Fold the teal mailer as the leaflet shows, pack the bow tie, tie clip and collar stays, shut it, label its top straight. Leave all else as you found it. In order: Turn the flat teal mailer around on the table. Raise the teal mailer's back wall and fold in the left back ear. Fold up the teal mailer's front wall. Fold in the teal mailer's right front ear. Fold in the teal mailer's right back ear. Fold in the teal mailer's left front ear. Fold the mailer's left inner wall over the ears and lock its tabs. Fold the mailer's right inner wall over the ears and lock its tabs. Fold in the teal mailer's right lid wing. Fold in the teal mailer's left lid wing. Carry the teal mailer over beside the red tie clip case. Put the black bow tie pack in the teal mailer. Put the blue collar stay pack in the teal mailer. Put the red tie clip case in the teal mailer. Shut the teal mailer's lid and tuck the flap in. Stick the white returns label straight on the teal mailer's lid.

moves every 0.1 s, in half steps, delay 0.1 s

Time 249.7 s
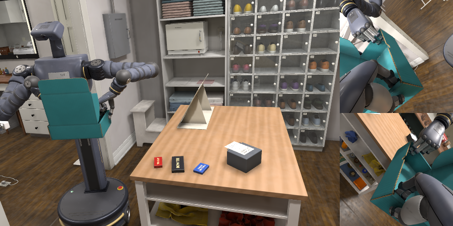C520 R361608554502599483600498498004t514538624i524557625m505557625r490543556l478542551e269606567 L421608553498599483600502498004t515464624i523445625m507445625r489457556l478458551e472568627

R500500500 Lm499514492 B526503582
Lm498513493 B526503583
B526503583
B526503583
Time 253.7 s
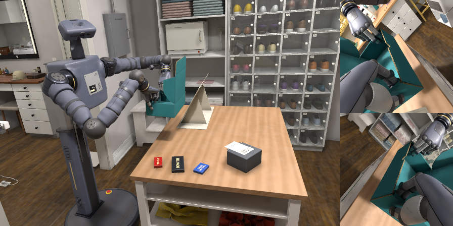C520 R473609576517599497528498596004t514538624i523557625m505557625r490543556l478542551e415604509 L490609633516599494528501596004t515464624i523445625m507445624r489457556l478458551e451572726

R527506416500484500500 L496506423498484500500
R524510422500486498500 L496510427500486500500e542514455
R521518435498488498500 L497518440500488500500e533510462
R516528447498490500500 L498528452500490498500
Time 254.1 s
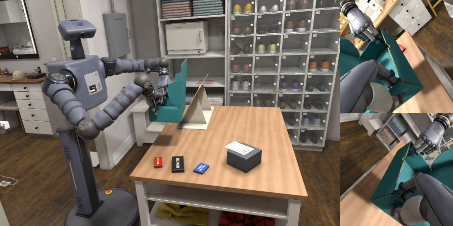C520 R479610558518598500517497598004t514538624i523557625m505557625r490543556l478542551e410602502 L489610617516599496517501598004t515464624i524445625m506445624r489457556l478458551e460576716

R513538463498494500500 L497538466498494498500
R508548475500496500500 L498548476498496500500
R503558486 L499556488500496500500
R502562494 L498562496
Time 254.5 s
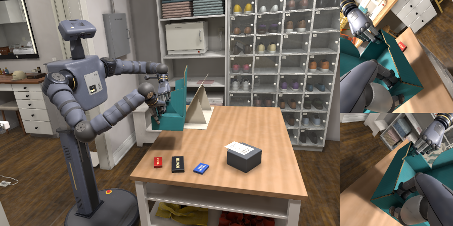C520 R482620551517599500513497599004t514538624i523557625m505557625r490543556l478542551e407604501 L489620610517599496513502599004t515464624i524445625m506445624r489457556l478458551e464580711

R500566500498500500500 L498566500
R500566502 L500568502
R500566502 L500566502
R500566500 L500566500
